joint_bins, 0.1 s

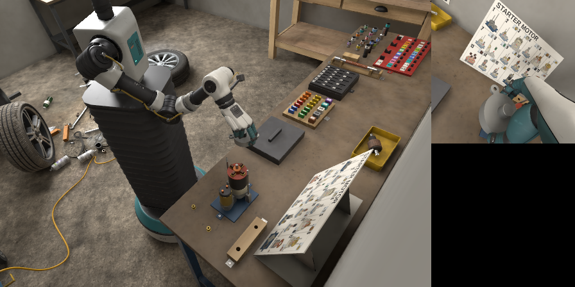R joints 33 -12 100 -32 -99 22, 539 -221 222, 1 0 -100, 84 -55 1, 66, tips 15 8 125, 24 88 126, 6 88 125, -10 42 56, -22 42 51. Torso joints 441. Base. Camera 684 -927 970, -23 64 -73, 97 24 -10

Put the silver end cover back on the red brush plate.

133 130 123 122 123 139 135 128 128 128 128 128 128 128 128 128 128 128 128 128 128 128 128 128 128 128
